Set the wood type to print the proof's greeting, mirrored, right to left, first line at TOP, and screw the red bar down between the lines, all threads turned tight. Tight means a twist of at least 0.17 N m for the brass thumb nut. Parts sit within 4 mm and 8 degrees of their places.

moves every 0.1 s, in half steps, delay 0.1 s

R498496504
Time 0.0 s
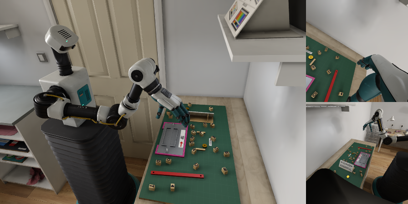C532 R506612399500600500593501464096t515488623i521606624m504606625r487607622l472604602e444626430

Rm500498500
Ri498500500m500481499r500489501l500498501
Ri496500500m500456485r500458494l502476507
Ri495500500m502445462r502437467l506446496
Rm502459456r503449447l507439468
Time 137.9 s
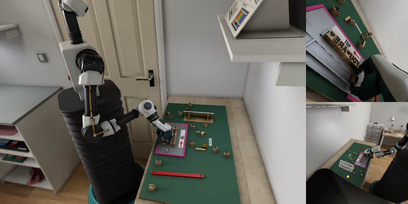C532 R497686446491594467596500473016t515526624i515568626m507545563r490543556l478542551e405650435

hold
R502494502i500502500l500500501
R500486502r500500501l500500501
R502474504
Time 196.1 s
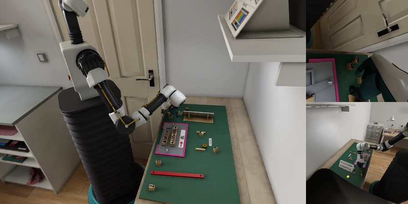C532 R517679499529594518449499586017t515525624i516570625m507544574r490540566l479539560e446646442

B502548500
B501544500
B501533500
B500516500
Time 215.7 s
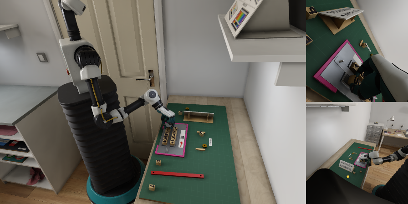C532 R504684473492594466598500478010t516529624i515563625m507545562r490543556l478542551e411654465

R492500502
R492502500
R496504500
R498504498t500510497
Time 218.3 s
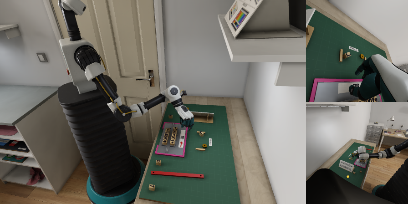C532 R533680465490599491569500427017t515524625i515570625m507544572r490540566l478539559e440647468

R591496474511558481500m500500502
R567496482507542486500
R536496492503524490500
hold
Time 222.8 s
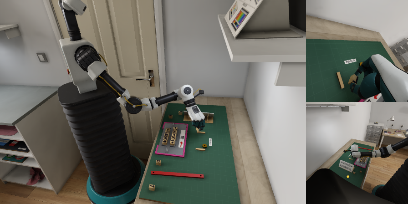C532 R545679463500600499548500412009t515530624i516565625m507545563r490542557l478542551e455639476

R396494536502438500500
R386494541500430500500
R373496546500422500500
R367496548502420500500
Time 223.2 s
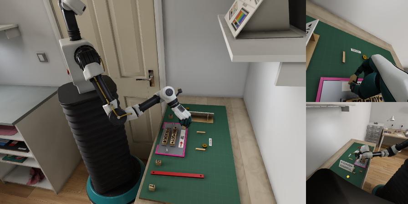C532 R525678470500600499580499439009t515530624i516564625m507545563r490543556l478542551e434647461

R384498543502432500500
R418498533502450500500
R459498519502474502500
R487498509
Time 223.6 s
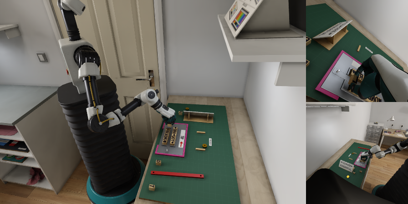C532 R505678476501600500597499476009t515530624i516564625m507545563r490543556l478542551e413643442

hold
R502498504500500500500
hold
hold
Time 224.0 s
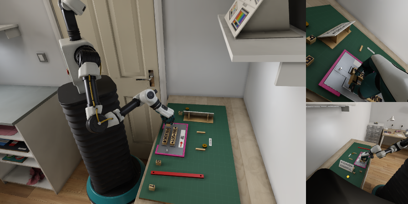C532 R505678477500600500598500478009t515530624i516564625m507545563r490543556l478542551e412641440

hold
hold
hold
R504500504
hold
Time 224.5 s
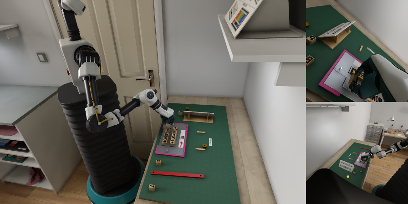C532 R504678477500600500598500478009t515530624i516564625m507545563r490543556l478542551e412642440

hold
R500498502t502510497i501490497
hold
hold
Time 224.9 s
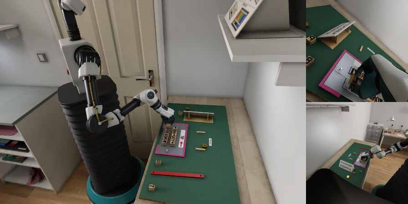C532 R505678477500600500598500478009t516530624i515564625m507545563r490543556l478542551e412642441

R500508500
R498518498498502500500
R498524498
R498522502
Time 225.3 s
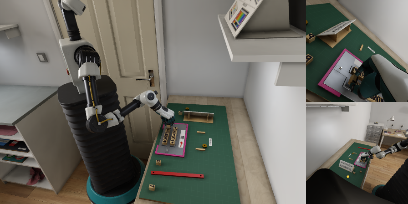C532 R505681476500600500597500477009t516530624i515564625m507545563r490543556l478542551e411642441

R500514500500500500500
R500506498
R500504498
R498508500
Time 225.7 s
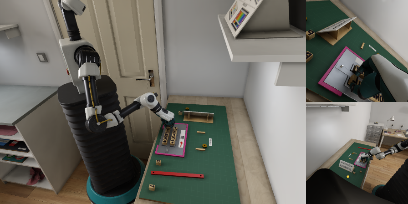C532 R505684476500600500597500477009t516530624i515564625m507545563r490543556l478542551e410643442

R496508502
R492504504
R494502504
R496502504
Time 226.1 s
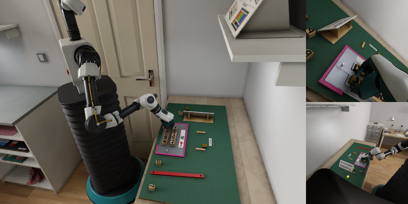C532 R504685476500600500597500477009t516531624i515565625m507545563r490543556l478542551e409644443

R498504502t500509498
R500502502
hold
hold
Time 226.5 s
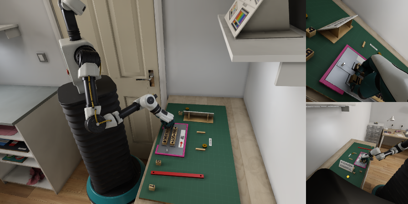C532 R504686476500600500597500477009t516531624i515565625m507545563r490543556l478542551e408644444

Rt500507498i501492498
Rt500502499i500497499
Rt500499500i500501500
Rt500497500i500503500
Rt500497500i500503500
hold
R500496502t500497500m500499502r500499502l500499501
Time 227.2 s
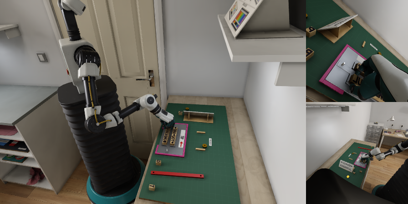C532 R504686476500600500597500477014t515527624i515568625m507545563r490543556l478542551e408644443

R500488502m500499506r500498503l500499504
R500478502t500498500r500498506l500499503
R500468504m499500506r500499504l501499505
R500462504m499500506
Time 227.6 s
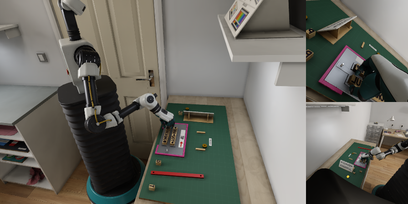C532 R504684476500600500597500477016t515525624i515569625m507544568r490541560l478540554e409643442

R500462504i500501500r500500502l500500503
R500466502m500500503r500500502l500500502
R500474502500500502500m500500502r500500502
R500480504r500500502
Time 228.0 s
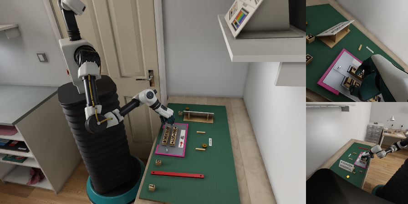C532 R504677476500600500597500477017t515525624i515570625m506543573r490541563l478540558e412641439

Rr500500502l501500501
hold
Rr500499501
R500498502r500499501l500499501
hold
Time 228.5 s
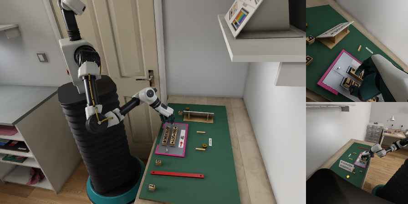C532 R504676476500600500597500477017t515525624i515570625m506543574r490541565l479540559e413639437

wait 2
Rt500498501i500501501
Rt499491502i499510502
Rt499478502i499522502
Rt500471499i500526499
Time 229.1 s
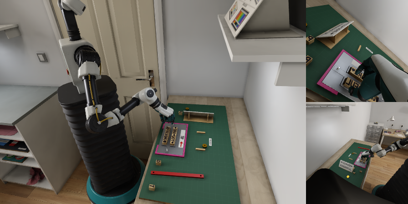C532 R504676476500600500597500477026t515519625i515577627m506543574r490540566l479539560e413639437

Rt501472497i501524496
hold
hold
hold
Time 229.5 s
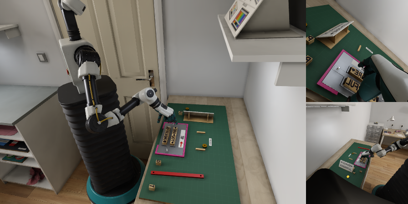C532 R504676476500600500597500477069t515488623i515601625m506543574r490540566l479539560e413639437

hold
R517500491500512500500t500511501i500488500
R539504476500528500500t500512501
R571510452500554500500t500513501i500489499
R598516434500574500500t500510496i500490487
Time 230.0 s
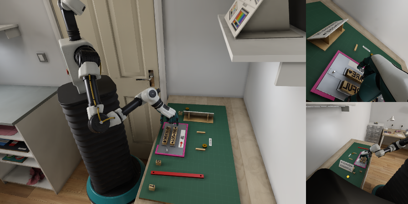C532 R508676472500600500594501466054t516498624i515590625m506543574r490540566l479539560e415640438

R612518425498584498500t500512489i501488482
R613518423498586498500t500513483i501490485
R600516432498578500500t500510486i501491493
R585512441498566500500t501512492i501491499
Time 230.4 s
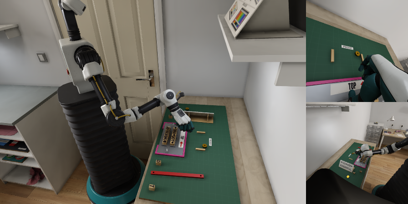C532 R529681458500600501563501422031t516514611i516577608m506543574r490540566l479539560e433644453

R573510447498560498500t501510497i501495500
R565508452498552498500t500504500
R554506461498544498500t500499499i501497499m500500499r500500499l500500499
R536502474498530498500t500499500i500498500m500501500r500501500l501500500
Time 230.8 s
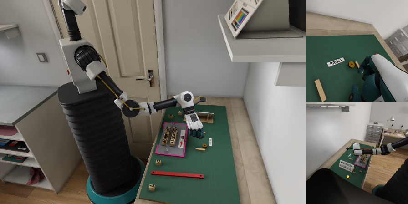C532 R544683448500600501529501404019t516523607i517570608m506543574r490540566l479539560e453639466

R515500487t501501500m500500501r500500501
Rt500501500i500499500m500500501r500500501
R496496500500502500500t500503499i500497499m500500499r500500499l500500499
Rt500501500i500499500m500500499r500500499l499500500
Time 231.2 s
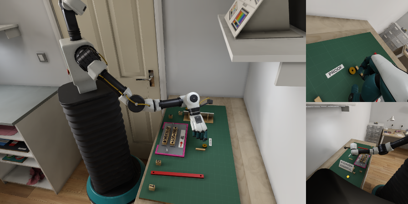C532 R547684445500600500520500402018t517523607i517568608m506544575r490540566l479539560e460634471

R498496502500500500500t500502500i500501500
Rm500500501r500500501 B500500499
Rl501500500 B500500491
B500501475
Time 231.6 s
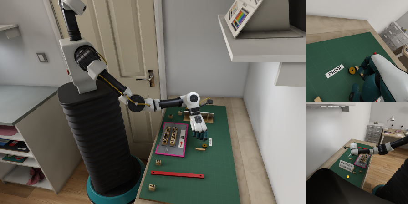C532 R547684445500600500519500402015t517525606i517568607m506544574r490540566l478539560e460634472

B500501458
B501501444
B501501434
B501502430
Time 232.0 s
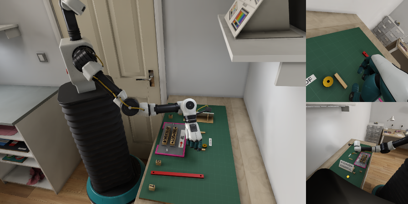C532 R535684425500600500507500400015t517526606i517568607m506544575r490540566l479539560e454634464

B500502433
B500501440
B500501453
B500501469
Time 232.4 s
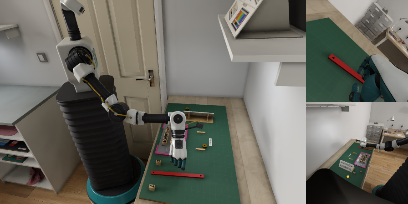C532 R513684399500600500488500401015t517526606i517568607m506544575r490540566l479539560e440634452

B500501486
hold
hold
hold
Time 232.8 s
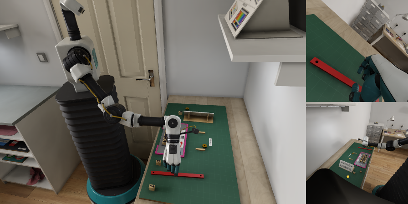C532 R508684395500600500484500401015t517526606i517568607m506544575r490540566l479539560e436634449

hold
hold
R498506502
R498518504
R500532504
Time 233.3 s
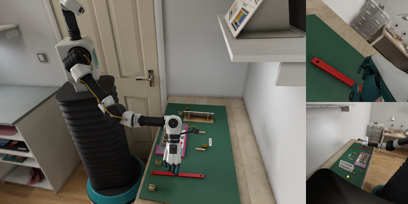C532 R508684395500600500484500401015t517526606i517568607m506544575r490540566l479539560e436634450

R500536504
R500536504
R498528504
R498514502
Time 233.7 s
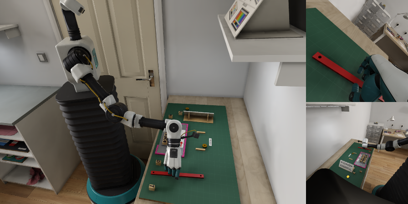C532 R509692395500600500484500401015t517526606i517568607m506544575r490540566l479539560e438634452

hold
hold
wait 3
R494494500
hold
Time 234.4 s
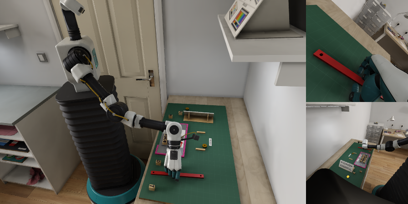C532 R509694395500600500484500401015t517526606i517568607m506544575r490540566l479539560e438634453

R494494500
hold
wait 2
R500496502
R502498502500498498500
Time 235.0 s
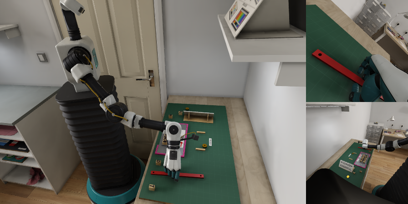C532 R508694395500600500484500401015t517526606i517568607m506544575r490540566l479539560e438634452

hold
hold
hold
Rt500505500i500495500
hold
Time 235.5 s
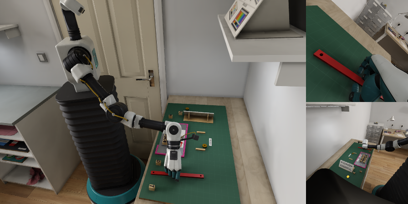C532 R509694395501600500485500401015t517526606i517568607m506544575r490540566l479539560e438634452

hold
Rt501502500i501495500
hold
Rt500501500i500495500
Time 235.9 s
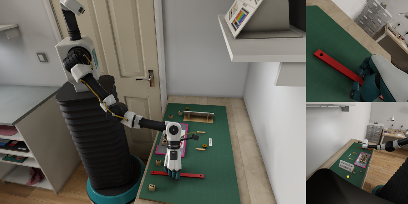C532 R509694395501600500485500401008t517531606i518563608m506544575r490540566l479539560e438634452

Rt500503500i499500500
Rt500499500i500499500
Rt501502498i501496498m500500498r500500499l500500499
Rt501505497i502492496m500500497r500500497l500500497
Rt501508496i502491495m500500497l501500497
Rm500500497r500500497
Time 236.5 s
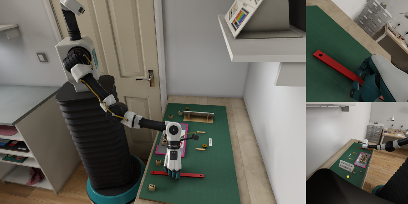C532 R509694395501600500485500401005t518531606i519560608m506544573r490540565l479539558e438634452

Rt500509496i501490495m500500497r500500497l501501497
Rm500500497
Rm500500497r500500497l500500498
Rm500500497r500500497l500500498
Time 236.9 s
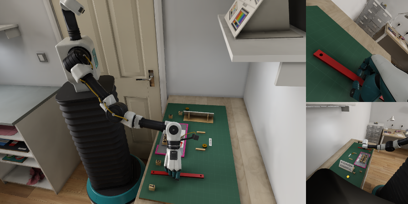C532 R509694395501600500485500401005t518532606i518560608m506544569r490540561l479540555e438634452

R496494502
R496480502m500500497r500501497l500501498
R498462502
R498442504
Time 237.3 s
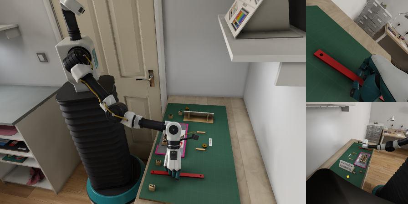C532 R508693395501600500485500401005t518532607i518560608m506544566r490540558l479540553e437635452

R499436512500494500500m500501498r499501499l500501499
R496448534500478500500
R496464562500460500500
R492482599500436502500r500502499
